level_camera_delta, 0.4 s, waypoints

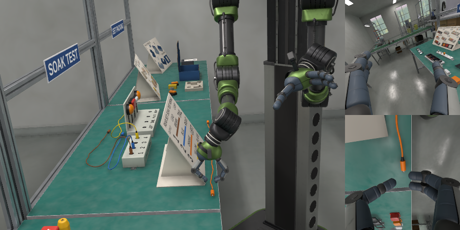R 81 700 1260, -1 99 -16, 100 0 -6, 23, tips 0 -21 129, 12 20 131, -12 19 131. L 316 304 973, -23 7 -97, -87 43 23, 126, tips 0 75 145, 12 -74 147, -12 -74 147. Base. Camera 1556, -3 32 95, 100 9 0

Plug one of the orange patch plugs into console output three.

R504557508499501499501t500500499i500500500m500500500 L500500500 B500500500
